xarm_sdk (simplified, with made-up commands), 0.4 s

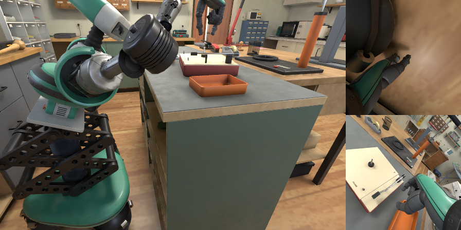R 563 -255 1037, -1 1 -100, 100 -2 -1, 22, tips 15 21 125, 15 72 126, 7 44 74, -10 40 66, -21 39 59. L 218 359 78, 44 63 -64, 26 59 76, 35, tips 69 -87 86, 27 -145 95, 3 -129 119, -23 -148 93, -33 -81 109. Base. Camera 163 -838 1057, 37 80 -47, 91 -41 1
right.set_servo_cartesian([563.4, -255.5, 1036.5, -179.6, -0.8, 88.9])
right.set_gripper_position(192)
right.move_thumb(14.7, 21.5, 124.7)
right.move_index(15.1, 72.5, 126.0)
right.move_middle(6.6, 43.9, 74.5)
right.move_ring(-10.0, 39.8, 65.7)
right.move_little(-21.2, 39.3, 59.4)
left.set_servo_cartesian([217.8, 359.2, 77.6, 129.8, 5.5, 149.6])
left.set_gripper_position(306)
left.move_thumb(68.9, -87.3, 86.0)
left.move_index(27.2, -145.1, 95.3)
left.move_middle(3.5, -128.6, 119.0)
left.move_ring(-23.0, -148.1, 93.3)
left.move_little(-33.4, -81.5, 108.8)
base.move(0.0, 0.0, 0.0)

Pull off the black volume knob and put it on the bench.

right.set_servo_cartesian([563.5, -255.4, 1036.5, -179.6, -0.8, 88.9])
right.set_gripper_position(188)
right.move_thumb(14.8, 21.5, 124.7)
right.move_index(15.0, 72.6, 125.9)
right.move_ring(-10.0, 39.8, 65.8)
right.move_little(-20.7, 39.4, 59.4)
left.set_servo_cartesian([218.0, 358.4, 83.7, 129.6, 5.6, 149.6])
left.set_gripper_position(270)
left.move_thumb(68.8, -87.2, 86.1)
left.move_index(15.9, -144.7, 94.6)
left.move_middle(6.7, -123.8, 123.0)
left.move_ring(-23.2, -148.1, 93.4)
left.move_little(-33.3, -81.8, 108.8)
